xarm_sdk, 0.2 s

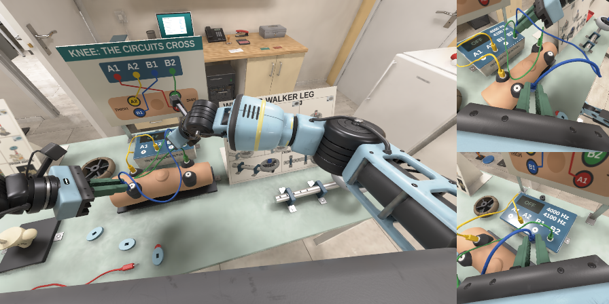R 600 141 151, 43 54 -72, 79 -61 2, 12. L 416 255 177, 45 -55 -70, -78 -63 0, 12. Base. Head -5 50. Camera 187 -6 557, 64 -5 -77, -8 -100 0
right.set_servo_cartesian([600.4, 140.5, 151.4, 178.6, -43.9, 53.3])
right.set_gripper_position(91)
left.set_servo_cartesian([416.3, 254.8, 176.8, -179.8, -45.2, -51.0])
left.set_gripper_position(91)
base.move(0.0, 0.0, 0.0)
head.move(-4.9, 49.9)

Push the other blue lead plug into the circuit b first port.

right.set_servo_cartesian([601.6, 141.6, 140.0, 178.8, -44.5, 53.0])
right.set_gripper_position(0)
left.set_servo_cartesian([417.7, 254.0, 167.0, -180.1, -45.9, -50.6])
left.set_gripper_position(0)
base.move(-0.1, 0.0, 0.0)
